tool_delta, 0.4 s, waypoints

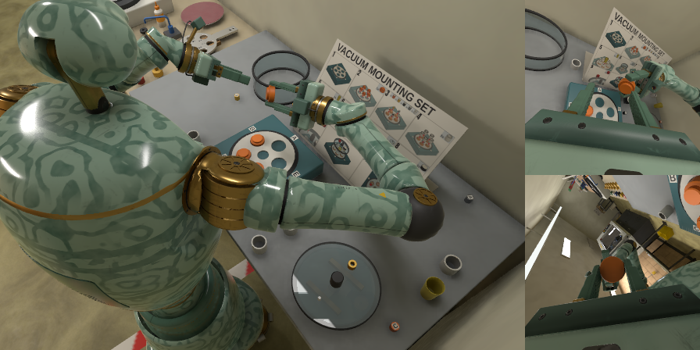R -9 604 685, -85 5 52, -25 83 -49, 40. L -88 572 719, 85 51 10, 35 -42 -84, 62. Base. Camera 842, -5 81 58, 100 6 0

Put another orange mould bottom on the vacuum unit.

R494486524523492514489 L510520502486515508500 B500500500
